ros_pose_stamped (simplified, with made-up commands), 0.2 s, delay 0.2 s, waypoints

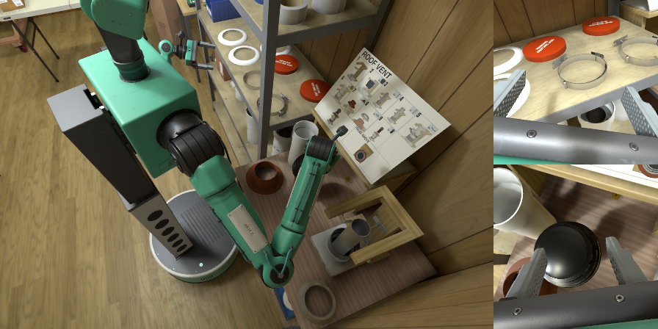R 498 -378 1044, 55 17 -82, 22 -97 -6, 68. L 476 338 1094, 79 -57 -24, -61 -73 -30, 110. Base. Camera -61 -641 1813, 33 44 -83, 79 -61 -1
right_pose: {position: {x: 0.4978, y: -0.3781, z: 1.0439}, orientation: {x: -0.948, y: -0.100, z: -0.295, w: 0.061}}
right_gripper: {position: 0.0676}
left_pose: {position: {x: 0.4759, y: 0.3377, z: 1.0945}, orientation: {x: 0.701, y: -0.356, z: 0.611, w: 0.095}}
left_gripper: {position: 0.1100}
base: {forward: 0.0000, left: 0.0000, turn_left: 0.000}

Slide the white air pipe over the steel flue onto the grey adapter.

right_pose: {position: {x: 0.5432, y: -0.2845, z: 1.0236}, orientation: {x: -0.936, y: -0.176, z: -0.295, w: 0.071}}
right_gripper: {position: 0.0683}
left_pose: {position: {x: 0.4756, y: 0.3373, z: 1.0950}, orientation: {x: 0.698, y: -0.359, z: 0.613, w: 0.094}}
base: {forward: -0.0003, left: 0.0001, turn_left: 0.000}
